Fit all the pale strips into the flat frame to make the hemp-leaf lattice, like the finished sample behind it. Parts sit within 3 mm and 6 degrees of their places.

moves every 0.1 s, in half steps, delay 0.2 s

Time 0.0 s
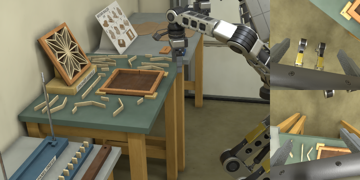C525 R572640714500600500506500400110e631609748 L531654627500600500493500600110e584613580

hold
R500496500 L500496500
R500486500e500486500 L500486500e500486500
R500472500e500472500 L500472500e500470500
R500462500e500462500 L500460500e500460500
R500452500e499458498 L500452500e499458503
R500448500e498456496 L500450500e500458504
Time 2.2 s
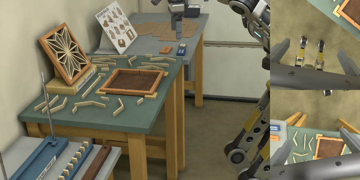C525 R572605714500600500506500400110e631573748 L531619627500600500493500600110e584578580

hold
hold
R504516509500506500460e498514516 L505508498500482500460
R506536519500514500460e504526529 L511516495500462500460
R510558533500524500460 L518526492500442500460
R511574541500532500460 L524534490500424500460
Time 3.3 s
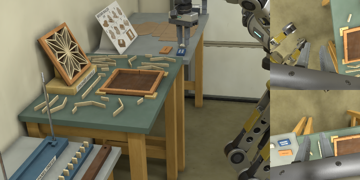C525 R576629727500600500472500404022e636588761 L538630623500600500422500563022e590573574

R515588548500536500500e542534510 L527538488500412500500e509502476
R515588550500536500500e545516498 L527538488500414500500e507504477
R513586545502540499500 L527538488500414500500e504508474
R491580524502548499500 L525538487500414500500e505506476
R466566497500554500500 L525538487500414500500e504506479
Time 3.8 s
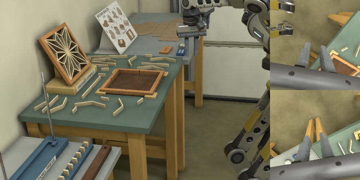C525 R580656741500600500438500422022e648600765 L547642619500600500403500478022e593574566

R446540471500552500500 L523536488500418500500e501510478
R436512454500544500500 L523534488500424500500e503508481
R441500451500536500500 L519528489500436500500e503504488
R452500460500528500500e423550514 L516522493500448500500e499506487
R460500469500526500500e440522502 L513518494500456500500e500506489
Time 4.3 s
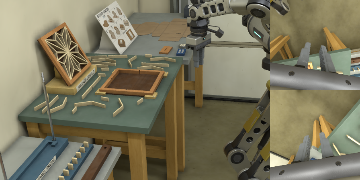C525 R568665735500600500412500453022e633604770 L552651616500600500438500422022e594576561

R463500470501524502500e452474486 L513518494502460499500e498508490
R454498461501526502500 L516522493502452499500e500506489
R437498447500536500500 L521532488500432500500e499508487
R428500440498542501500 L523536488500420500500e497514484
R431502443498540501500 L523536488500422500500e497512484
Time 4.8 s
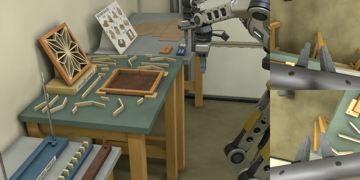C525 R554665724501600501402501482022e611597764 L557658614500600500487500401022e594578557

R447500454498532501500 L522530490500434500500e495514485
R464500468499522503500 L515520494500452500500e497512488
R478500484499512503500 L507510497500472500500e500506496
R490498493 L504504498
R498498501500502500500
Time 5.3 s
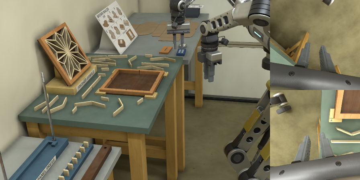C525 R541666712500600500400500508022e597588752 L562665611500600500539500408022e593581554

R501500502
hold
hold
R500498504
R501496513500504500500
R503494521501506502500
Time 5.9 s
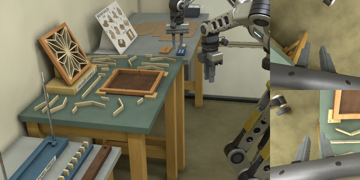C525 R540665713500600500400500509022e597588752 L562665611500600500540500408022e594581554

R504490529502510504500
R505488535499512503500
R508488542499514503500
R510488548499516503500e536506523
R514490551497518503500e541510523
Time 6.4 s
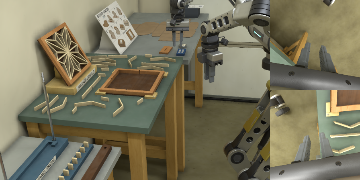C525 R541663719498600500401498516022e601589755 L562665611500600500540500408022e594581554

R516492552497520503500
R520496550496522502500
R523500547494522501500
R524506544491520500500
R525510537491518500500
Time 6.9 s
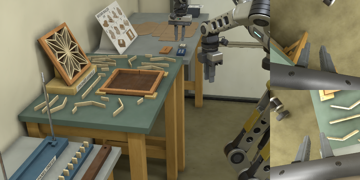C525 R546661734495600497407497535022e615596765 L562665611500600500540500408022e593581554

R523516527488516499500e534556529
R522522516488514497500e527560525
R518528507488512497500e518562521
R513530494487508495500e508568518
R508530483485504496500e499570513
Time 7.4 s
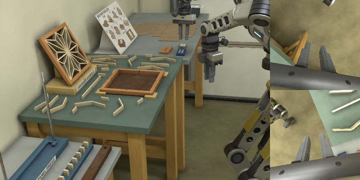C525 R552665741495599487413503550022e624611772 L562665612500600500540500408022e593581554

R503530472487500495500e489570509
R498526461489496494500e476568504
R493522455491492495500e468566501
R488518448492488497500e458558494 Le500498500
R486512443495486498500e452544491
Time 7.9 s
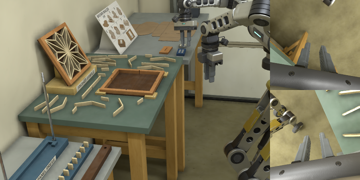C525 R553672736499597475414512550022e621626774 L562665612500600500540500408022e594581554

R482504440499484498500e443536486
R482498440502482499500e442530482
R483494442504482500500e440522478
R485492446507482501500e439512475
R485488450510482502500e443504475
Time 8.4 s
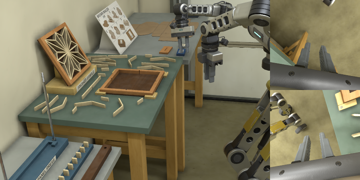C525 R549675719505596473408515536022e604640769 L562665612500600500540500408022e594580554

R484484454511482504500e445492474
R486482458513484505500e449490474
R487482464514486507500e454488474
R489482470514488507500e462484478
R491484475513490505500e467478480
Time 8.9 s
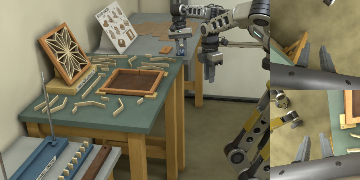C525 R545671706506599485403509522022e589638762 L562665611500600500540500408022e593580554

R493484479513490505500e472480482
R493486484511492504500e474484481
R494488487509494505500e480486485
R496490491506496504500e486488489
R497492493503496503500
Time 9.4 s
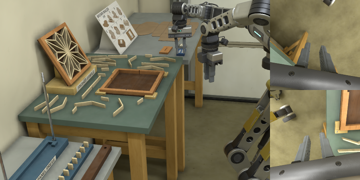C525 R543667700502600497401502513022e582633757 L562665611500600500540500408022e594581554

R498498496503498501500
hold
R500500500
hold
hold
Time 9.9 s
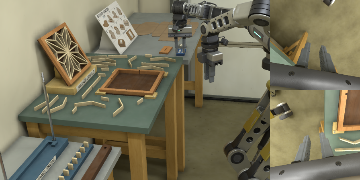C525 R542665699500600500401500511022e580632756 L562665611500600500540500408022e594581554

B502500499
B508500493
B519500484
B531499474
R496502502 L496502502 B542499466
R499502503 B550498459
B556498453
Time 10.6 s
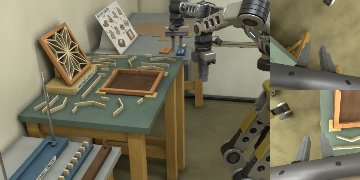C525 R537665703500600500401500516022e578632758 L553665615500600500536500407022e582581556

B561497448
L499500503 B564497446
B565496446
B564497447
B560497449
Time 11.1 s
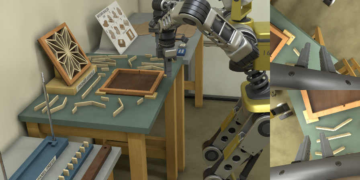C525 R518665723500600500406500533022e568632770 L518665633500600500518500402022e535581570

B555497454
B548498460
B539499467
L501498497 B528499475
B518500485
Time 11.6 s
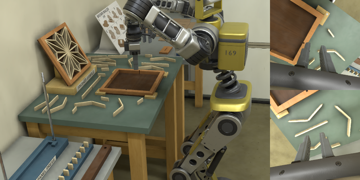C525 R502666748500600500414500551022e560632785 L483665661500600500498500400022e486581596

R501498497
L501500497
hold
hold
hold
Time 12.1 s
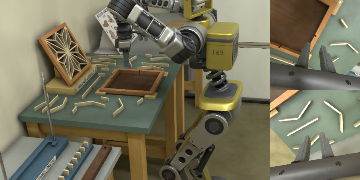C525 R499665752500600500416500554022e559632786 L478665666500600500495500400022e480581600

hold
hold
B501500501
B510500510
B524500524
L496502500 B536501535
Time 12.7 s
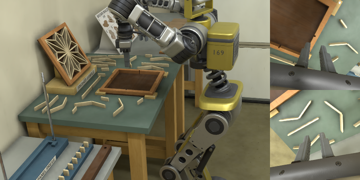C525 R499665752500600500416500554022e559632786 L478665666500600500495500400022e480581600

B537501536
R499500498 B526501526
B510501511
hold
hold
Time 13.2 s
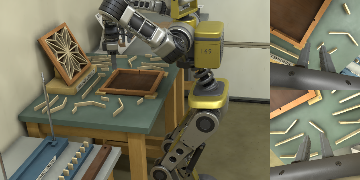C525 R473666749501600500411500545022e529632790 L462665661500600500506500400022e472581596

hold
hold
hold
R480510515499514503494e503490501 L486508504500486500500e488512503
R458520534500530504500e500490500 L468520507500470500500e477524508
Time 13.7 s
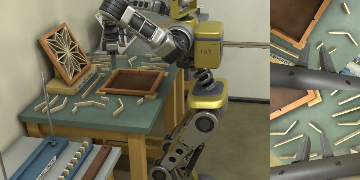C525 R475665749500600500411500545022e530632790 L463665661500600500506500400022e473581596

R434532553501546506500e489502496 L448532512500454500500e467534515
R416540568499560507500 L435540516500440500500e461542521
R409544575500566509500 L427546519500430500500e460548524
R408546578504568509500 L425548518500428500500e460554524
R408546578504568509500 L425548518500428500500e466552526
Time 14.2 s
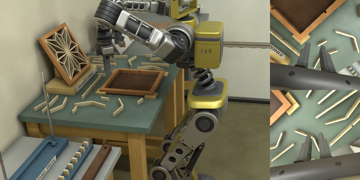C525 R461672760496600500430497572016e528632789 L453671663500600500538500407022e466588599

R408546578506566508500 L425548518500428500500e471544534
R411544576506564508500 L431544517501434502500e475546528
R421538568506558508500 L441536515501444502500e480542524
R443528549507542506500 L458526510500460500500
R464518531506526504500 L475514507500476500500
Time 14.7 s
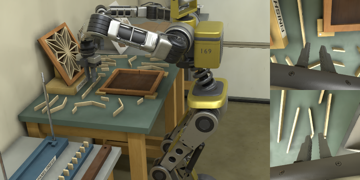C525 R436684781491599508486491599016e513635780 L433684668500600500587499451022e457601607

R481508517503514503500 L488506503501488502500
hold
L500500500
hold
R502502499 L502502504
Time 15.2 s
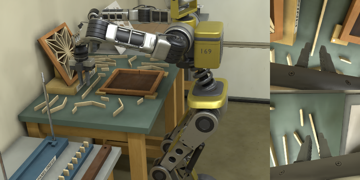C525 R427689789491599513509488599016e504636772 L426688670500600500596500472022e455606610

R519510498 L506510519
R539520498 L512520536
R556536497 L516536552
R557546497 L518546555
R538544501 L512544536
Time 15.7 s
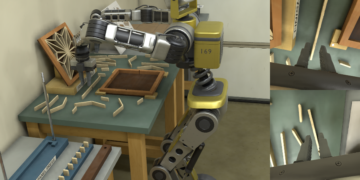C525 R433692789491599513509487599016e512639779 L428692675500600500596500471022e454608617

R512532501 L503532512
R500518500 L499518498500500500500
R498508501 L500508500
hold
L500500500
